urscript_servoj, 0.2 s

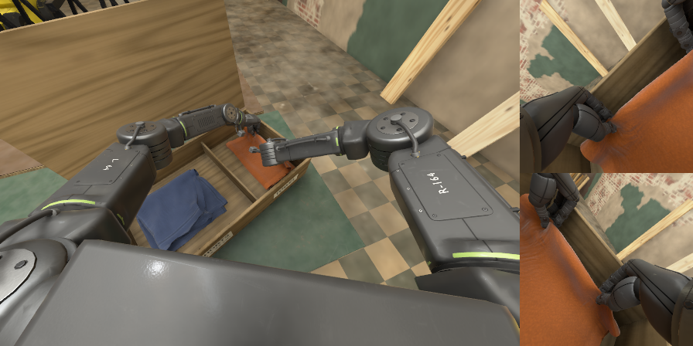R joints 84 5 -123 84 40 -76 124, 566 -17 74, 15 -6 -99, 91 -38 17, 0, tips 13 31 105, 18 44 106, 2 43 107, -11 39 102, -23 40 91. L joints 69 23 -92 48 110 -27 -38, 683 107 70, 12 -12 -99, -71 69 -17, 0, tips 13 -30 104, 19 -43 106, 3 -42 107, -11 -39 103, -24 -40 91. Torso joints 763. Base. Head 8 58. Camera 124 10 638, 52 7 -85, 14 -99 0
servoj([1.4730, 0.0931, -2.1467, 1.4597, 0.7051, -1.3237, 2.1566]) # right
rq_move(255) # right
set_thumb([0.013, 0.031, 0.105]) # right
set_index([0.018, 0.044, 0.106]) # right
set_middle([0.002, 0.043, 0.107]) # right
set_ring([-0.011, 0.039, 0.102]) # right
set_little([-0.023, 0.040, 0.091]) # right
servoj([1.2012, 0.3950, -1.6026, 0.8368, 1.9214, -0.4718, -0.6570]) # left
rq_move(255) # left
set_thumb([0.013, -0.030, 0.104]) # left
set_index([0.019, -0.043, 0.106]) # left
set_middle([0.003, -0.042, 0.107]) # left
set_ring([-0.011, -0.039, 0.103]) # left
set_little([-0.024, -0.040, 0.091]) # left
set_torso([0.763])
set_base([0.000, 0.000, 0.0000])
set_head([0.1387, 1.0106])

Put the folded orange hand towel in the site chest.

servoj([1.4683, 0.0906, -2.1500, 1.4580, 0.6957, -1.3261, 2.1638]) # right
set_thumb([0.020, 0.077, 0.071]) # right
set_index([0.015, 0.017, 0.090]) # right
set_middle([0.005, 0.026, 0.096]) # right
set_ring([-0.010, 0.038, 0.103]) # right
servoj([1.1904, 0.3955, -1.5913, 0.8333, 1.9279, -0.4650, -0.6746]) # left
set_thumb([0.021, -0.074, 0.074]) # left
set_index([0.013, -0.013, 0.088]) # left
set_middle([0.005, -0.025, 0.097]) # left
set_ring([-0.010, -0.039, 0.102]) # left
set_base([0.000, 0.000, 0.0001])
